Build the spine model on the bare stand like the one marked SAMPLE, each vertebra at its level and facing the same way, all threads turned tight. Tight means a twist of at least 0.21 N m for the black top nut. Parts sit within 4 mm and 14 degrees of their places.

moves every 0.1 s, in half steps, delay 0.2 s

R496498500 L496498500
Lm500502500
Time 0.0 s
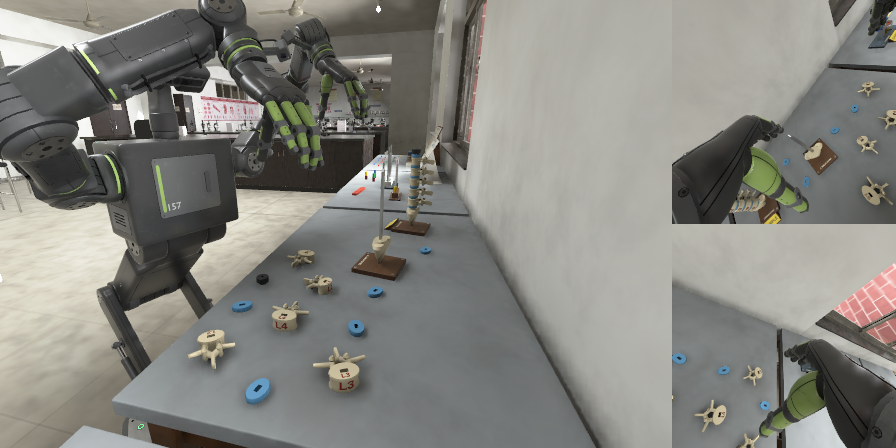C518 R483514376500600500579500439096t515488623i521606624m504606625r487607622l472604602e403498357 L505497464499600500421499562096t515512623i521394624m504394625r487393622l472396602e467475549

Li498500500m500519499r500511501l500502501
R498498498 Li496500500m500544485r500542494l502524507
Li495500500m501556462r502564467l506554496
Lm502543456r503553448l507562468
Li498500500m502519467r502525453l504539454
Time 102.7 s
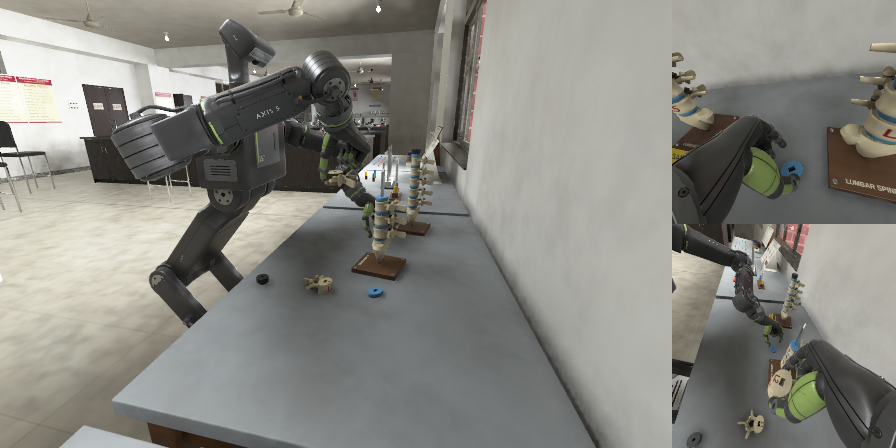C518 R504527426473593526570500571026t515518624i515574625m507545563r490542556l478542551e430509382 L536586485503588453400500492028t515483624i515424625m506456574r490459566l479460559e523533581

R583450586500484500500e618472552
R585460588500484498500e617468564
R586476590500482498500
R588492590500482498500
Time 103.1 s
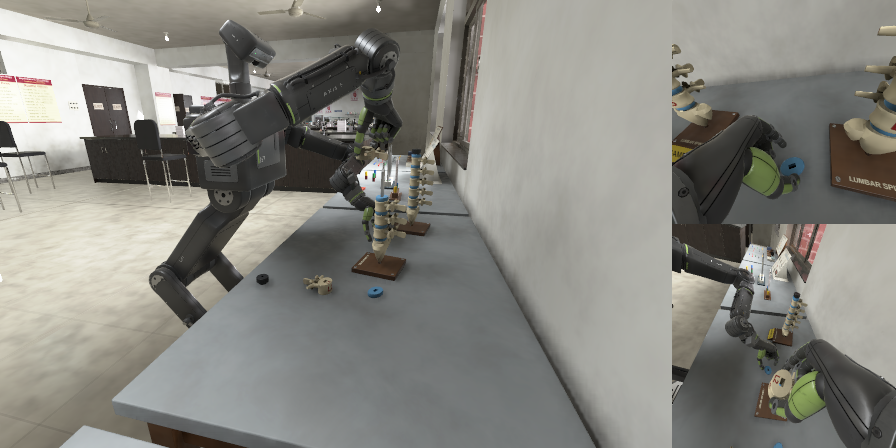C518 R522516443470593523561500579026t514518624i515574625m507545563r490542556l478542551e457505390 L536588485504588453400500491028t515483624i515424625m506456574r490459566l479461560e522535581

R584508574500482498500
R574514555500482498500t501515497
R542512518500486498500
R506506483
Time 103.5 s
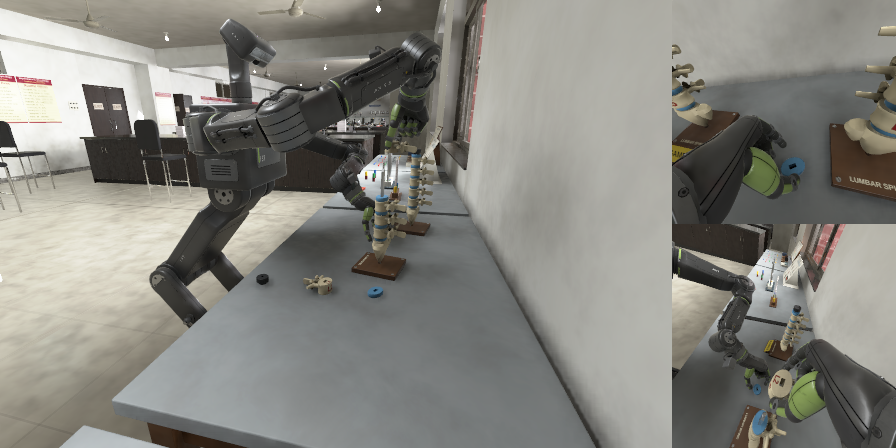C518 R541515459467593518550500587026t514518624i515574625m507545563r490542556l478542551e479501407 L536588485504588453400500492028t515483624i515424625m506456574r490459566l479461560e522535581

R489500475
R491498487
R496498498
hold
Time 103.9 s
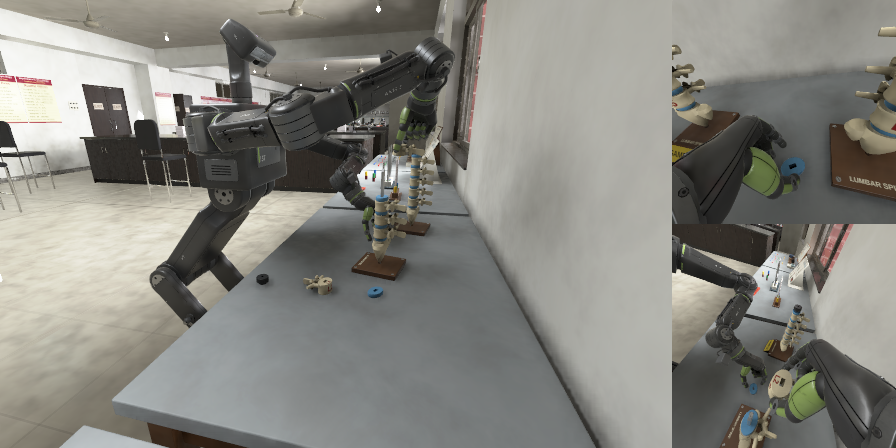C518 R543517458467593517546500589026t514518624i515574625m507545563r490542556l478542551e483500412 L536588485504588453400500492028t515483624i515424625m506456574r490459566l479461560e522535581

Rt502515497
hold
hold
R494498499
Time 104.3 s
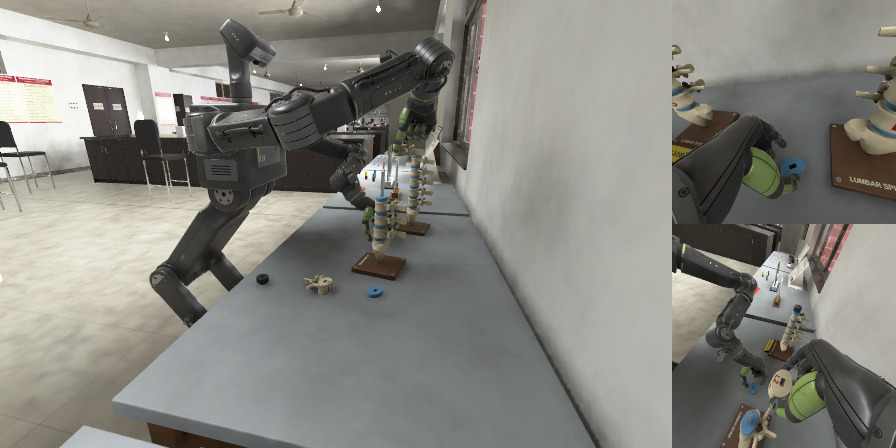C518 R544517458467593517546500589026t514518624i515574625m507545563r490542556l478542551e483500412 L536588485504588453400500492028t515483624i515424625m506456574r490459566l479461560e522535581

hold
hold
hold
hold
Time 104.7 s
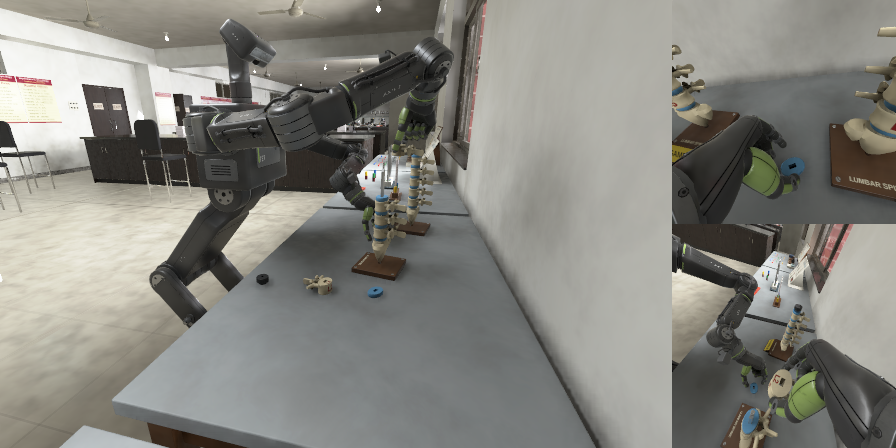C518 R543517458467593517546500589026t515518624i515574625m507545563r490542556l478542551e483501411 L536588485504588453400500492028t515483624i515424625m506456574r490460566l479461560e522535581

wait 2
R483500492500498500500 L496512496t500499500
R468502479500496500500 L491526493500502500500
R457504472500496502500 L491530493
R455506470500496502500 L496522496
R466510479 L498512500
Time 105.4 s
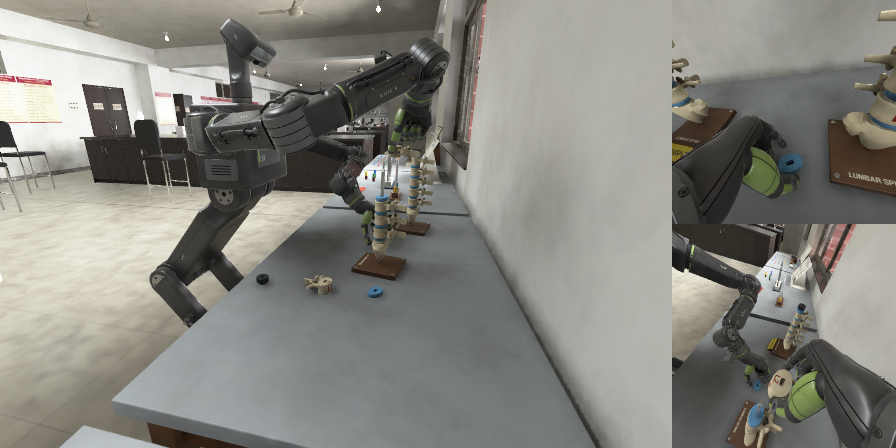C518 R539518455467593517545500590026t515518624i515574625m507545563r490542556l478542551e481502409 L535592484503588453400500492028t515483624i515424625m506456574r490459566l479461560e522537580

R479512488500498500500
R492512497 L498500502
R498512500
R498506502 Lt499500500
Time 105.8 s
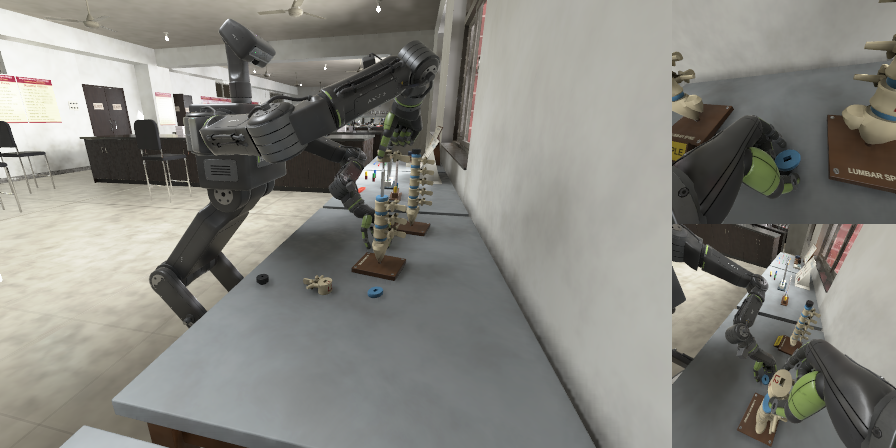C518 R533520451466593516543500590026t515518624i515574625m507545563r490542556l478542551e475505403 L535594484503588453400500493027t516482624i515424625m506456574r490459566l479461560e521539580

R498500502
Lt498500500
hold
Lt498501500
hold
hold
Lt498501500
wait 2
R498510504 Lt499496500i500505500
R498526504t500514498i502487498
